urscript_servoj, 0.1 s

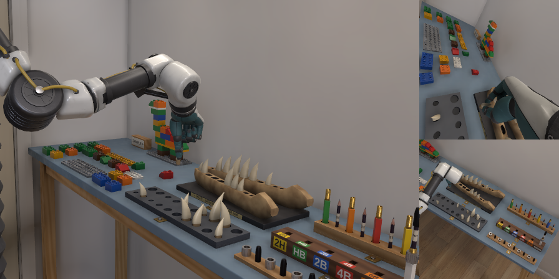R joints 16 31 91 56 -75 -39, 500 -340 921, 3 4 -100, 77 64 5, 0, tips 15 37 124, 16 56 126, 6 44 66, -10 41 59, -22 40 53. Torso joints 448. Base. Camera -250 -1221 1195, 68 70 -20, 72 -69 4
servoj([0.2758, 0.5461, 1.5845, 0.9861, -1.3123, -0.6787])
rq_move(255)
set_thumb([0.015, 0.037, 0.124])
set_index([0.016, 0.056, 0.126])
set_middle([0.006, 0.044, 0.066])
set_ring([-0.010, 0.041, 0.059])
set_little([-0.022, 0.040, 0.053])
set_torso([0.448])
set_base([0.000, 0.000, 0.0000])

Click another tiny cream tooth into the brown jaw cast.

servoj([0.3562, 0.3878, 1.5354, 0.6166, -1.2282, -0.3444])
set_thumb([0.015, 0.044, 0.122])
set_index([0.017, 0.050, 0.124])
set_little([-0.021, 0.040, 0.053])
set_base([0.000, 0.000, 0.0001])
